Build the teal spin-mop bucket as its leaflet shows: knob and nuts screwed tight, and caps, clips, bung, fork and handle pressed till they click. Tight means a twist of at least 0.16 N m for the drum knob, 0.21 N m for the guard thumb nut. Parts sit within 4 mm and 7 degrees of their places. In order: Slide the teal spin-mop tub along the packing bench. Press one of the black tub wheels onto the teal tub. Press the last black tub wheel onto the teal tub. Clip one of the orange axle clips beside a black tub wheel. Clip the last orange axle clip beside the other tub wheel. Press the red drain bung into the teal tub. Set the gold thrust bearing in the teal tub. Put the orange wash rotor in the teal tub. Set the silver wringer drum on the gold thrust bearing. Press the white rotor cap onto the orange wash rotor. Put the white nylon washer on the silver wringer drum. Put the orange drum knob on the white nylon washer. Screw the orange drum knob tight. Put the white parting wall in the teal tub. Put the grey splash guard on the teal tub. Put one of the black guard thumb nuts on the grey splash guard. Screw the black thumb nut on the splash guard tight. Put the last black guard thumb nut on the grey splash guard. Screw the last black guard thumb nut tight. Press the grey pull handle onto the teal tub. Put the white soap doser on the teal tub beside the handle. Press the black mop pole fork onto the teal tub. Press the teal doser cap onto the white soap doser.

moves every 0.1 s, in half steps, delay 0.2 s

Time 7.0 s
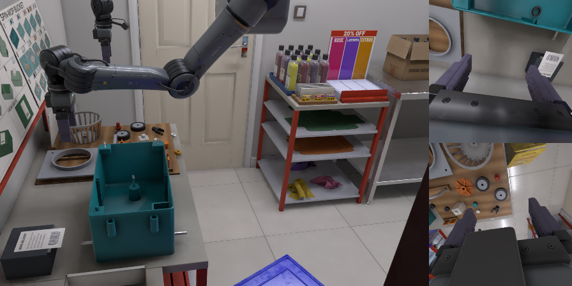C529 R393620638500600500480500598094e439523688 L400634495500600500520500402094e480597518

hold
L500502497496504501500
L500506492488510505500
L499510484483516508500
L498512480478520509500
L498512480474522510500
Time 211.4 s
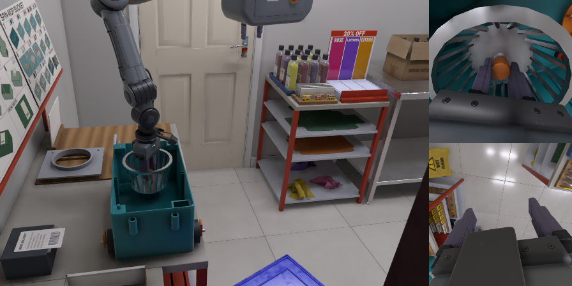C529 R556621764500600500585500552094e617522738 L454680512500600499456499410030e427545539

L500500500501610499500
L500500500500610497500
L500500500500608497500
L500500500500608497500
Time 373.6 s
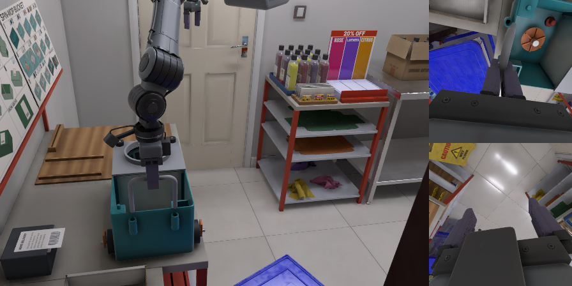C529 R475609766500600500548500588094e542511774 L470639439503600498480503598010e475533508

L501500504
L500498503
hold
hold
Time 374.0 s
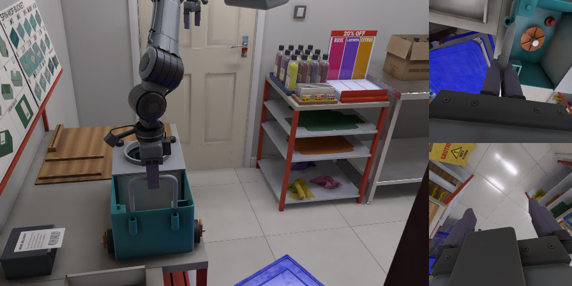C529 R475609766500600500548500588094e542511774 L471639440503600498480503598010e475532508

hold
L500500500
L500500500501500501500
L499500499
L500502500503500503500
L497502500503502503500
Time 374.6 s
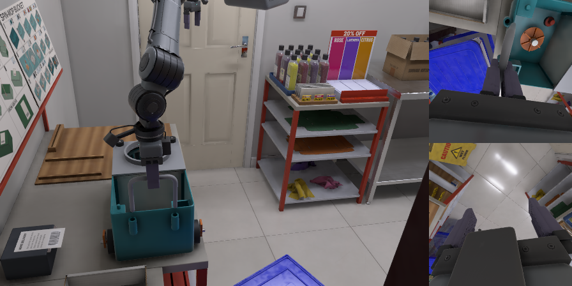C529 R475609766500600500548500588094e542511774 L471639440503600498480502598010e475533508

L497502500503502503500
hold
L499502501501500504500
L499504501503502506500
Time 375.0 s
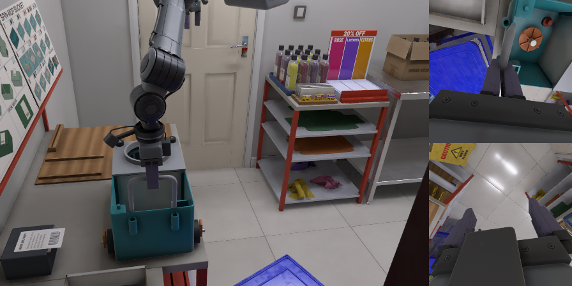C529 R475609766500600500548500588094e542511774 L470639439501600500481500598010e479536507

L499506501
L500510500
L499514501
L500518503
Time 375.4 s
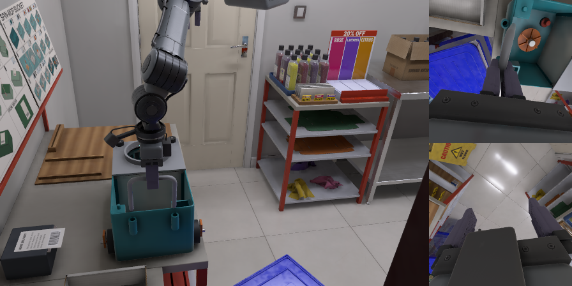C529 R475609766500600500548500588094e542511774 L470639439500600501482498598010e482538506

L501522504
L503526506
L502530509
L502534509501498501500
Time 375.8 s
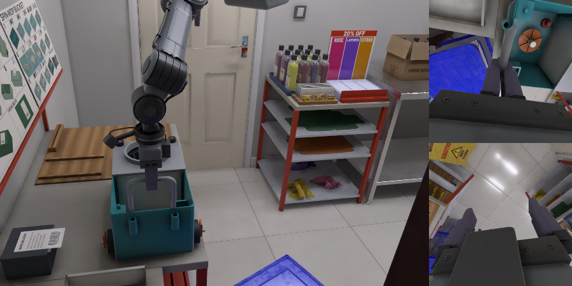C529 R475610766500600500548500588094e542511774 L470639438499600501482499598010e484540506

L502538511
L501506507500500500500
hold
L500506506
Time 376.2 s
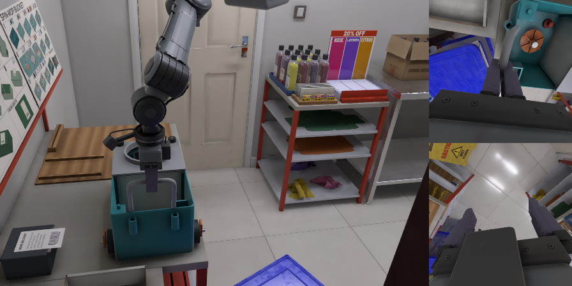C529 R475610765500600500548500588094e542511774 L470640437499600501482499598010e487542506

hold
hold
hold
hold
L503504503
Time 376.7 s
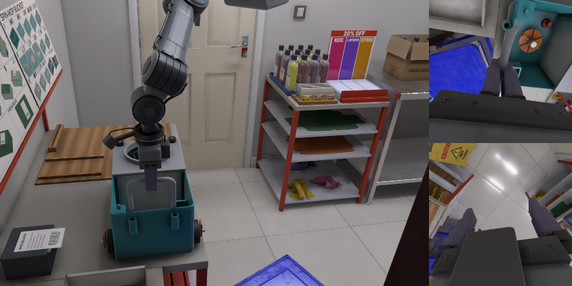C529 R475609766500600500548500588094e542511774 L469640438500600501483499598010e485541506

L503502503
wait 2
L500500500
L500496500
hold
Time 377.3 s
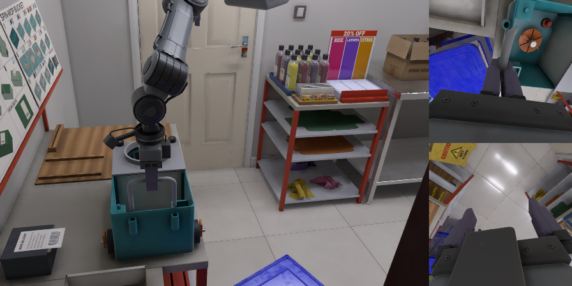C529 R475609766500600500548500588094e542511774 L470640438500600501482499598010e485541506

hold
hold
hold
L500500503501500501500
L498500504500500503500
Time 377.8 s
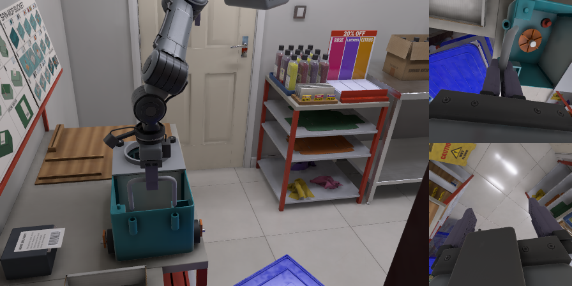C529 R475609766500600500548500588094e542511774 L470639439499600501482499598010e484540506

L498502504498500504500
L497500503
L501500504499500501500
L500500506498500504500
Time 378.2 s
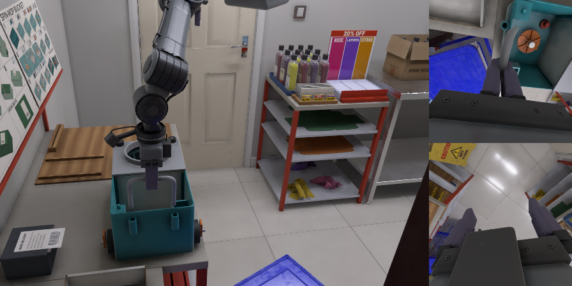C529 R475609766500600500548500588094e542511774 L469639439497600501482499598010e482538506

L498502504
L501506501
L499508501
L500510500499500501500
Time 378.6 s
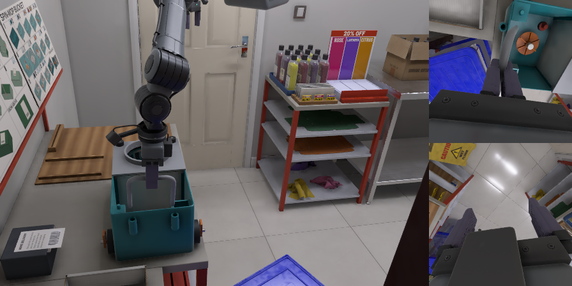C529 R475609766500600500548500588094e542511774 L469640440495600500482499598010e478535507

L501512501
L501512501
L500510500
L499510499
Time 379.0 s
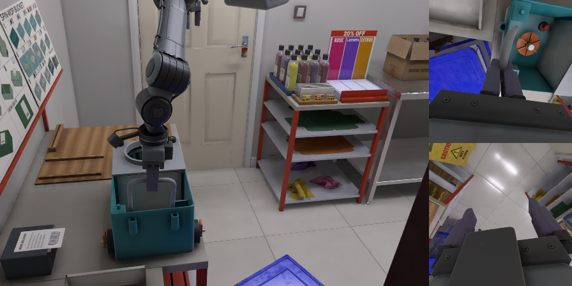C529 R475609766500600500548500588094e542511774 L469642440494600499482500598010e479536507

L499510499
L500510500
L501512501
L501516501
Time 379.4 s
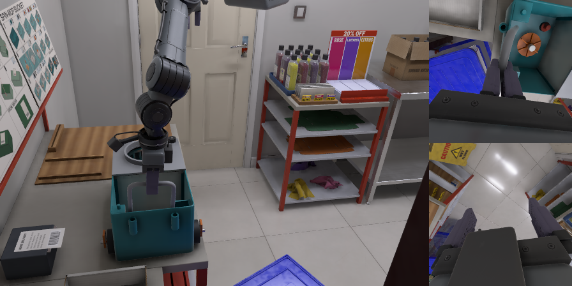C529 R475609766500600500548500588094e542511774 L469644440495600499482500598010e480539507

L503520503
L504524504
L505528506
L507532510e527534503
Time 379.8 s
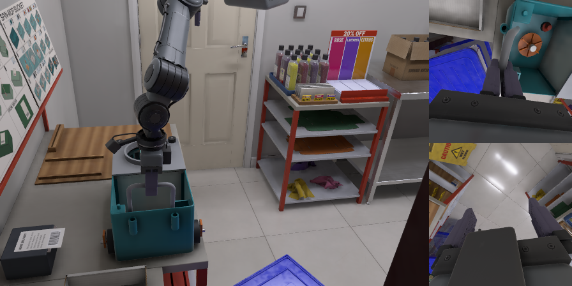C529 R475610766500600500548500588094e542511774 L469644439496600499483500599010e482541507

L509534513e527532503
L511538515e524526503
L512540516e524528503
L516542518e522528504
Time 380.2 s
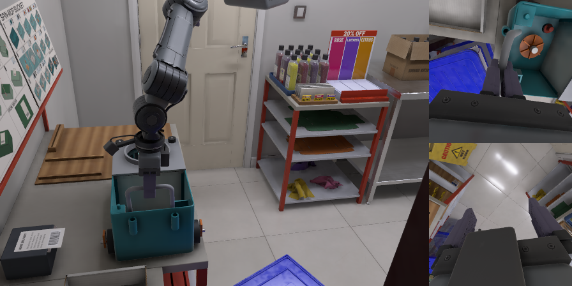C529 R475610766500600500548500588094e542511774 L468645438496600498483501599010e485544507

L504526504e517520504
L496506496
L499510501
L499512501
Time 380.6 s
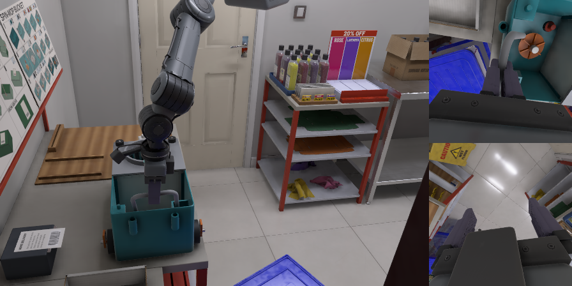C529 R475609767500600500548500588094e542511774 L470652440494600499482500598011e490549508

L499504499
L500498497
hold
hold
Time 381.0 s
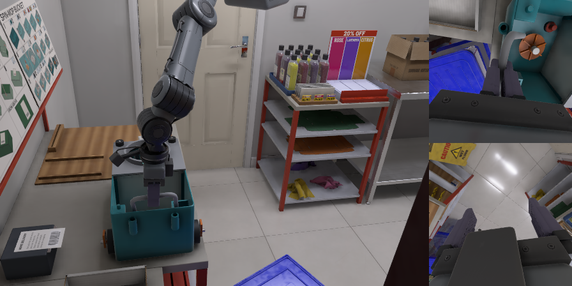C529 R475609766500600500548500588094e542511774 L470654441495600500482499598010e491551508

hold
hold
hold
L499498499
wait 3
L499500499500500500512
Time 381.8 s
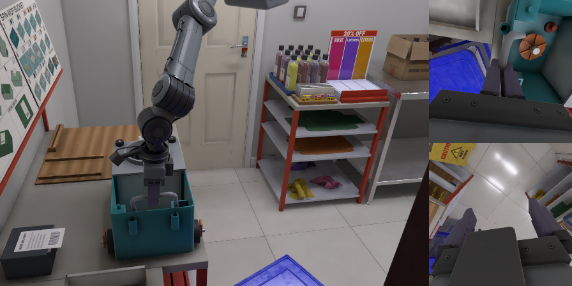C529 R475609766500600500548500588094e542511774 L470653440495600499483500598010e491551508

hold
hold
hold
hold
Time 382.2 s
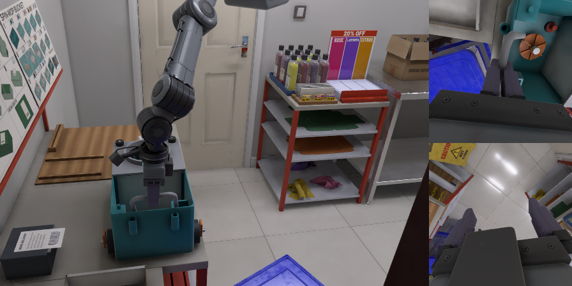C529 R475609766500600500548500588094e542511774 L470653440495600500483500598014e491551508

hold
L501494501e490488498
L501478501e466464492
L499472499500500500478e462458494
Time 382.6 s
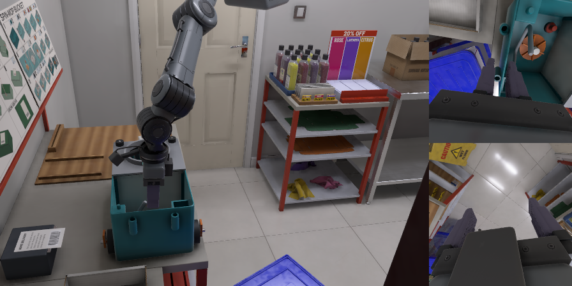C529 R475609766500600500548500588094e542511774 L469653440495600499483500598022e491551508

L499484499e480478496
Le496496498
hold
hold
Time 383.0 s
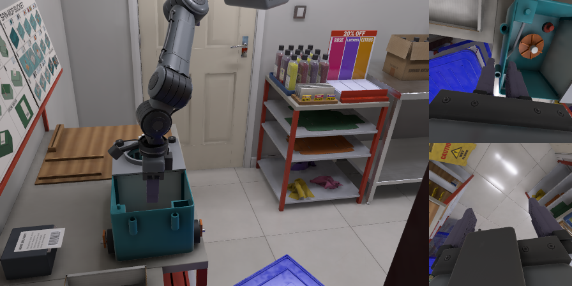C529 R475609766500600500548500588094e542511774 L469649440495600499483500598021e485544507

hold
hold
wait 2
L498502504498490504526
L498504507497480505500
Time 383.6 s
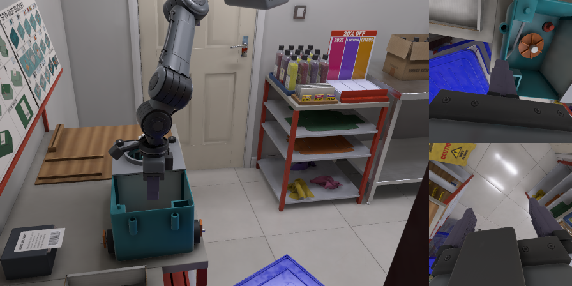C529 R475609766500600500548500588094e542511774 L469649440495600500483500598000e485544507

L497506508494474508500
L498508510494470511500
L499508511494468511500
L499508511492466509500
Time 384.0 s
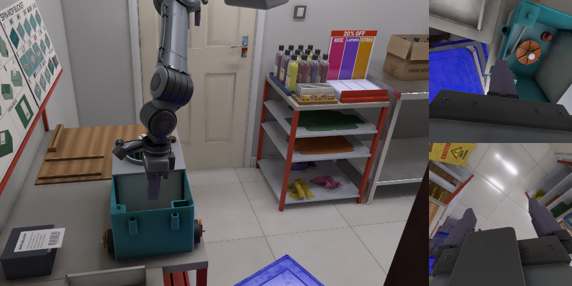C529 R475609766500600500548500588094e542511774 L469650442490599495467501594000e479539508

L498508513492466509500
L498508513494466511500
L499508511492466509500
L499508511491466508500
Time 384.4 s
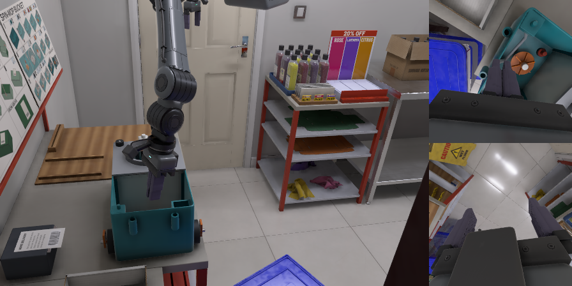C529 R475609766500600500548500588094e542511774 L469652444484598487444502583013e474533508

L498508510491466508500
L501506510490468507500
L501508510490470504500
L501508510490470504500
